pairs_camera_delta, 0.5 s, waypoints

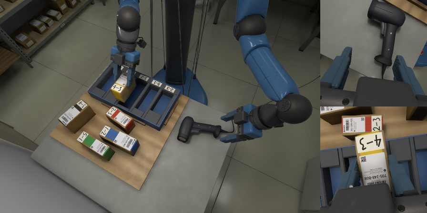R -144 -104 729, -19 80 56, -89 -39 25, 48. L 227 78 648, -46 32 83, 19 -88 45, 70. Base. Camera 1604, -4 -46 -89

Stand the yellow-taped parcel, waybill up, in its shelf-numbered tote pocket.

R: position x=-30 y=-57 z=+72 rotation rx=+0.4 ry=+0.4 rz=+1.5 grip=-10 | L: position x=+0 y=-1 z=+0 rotation rx=-0.1 ry=+0.0 rz=+0.0 | base forward=+0 left=+0 turn_left=+0.0
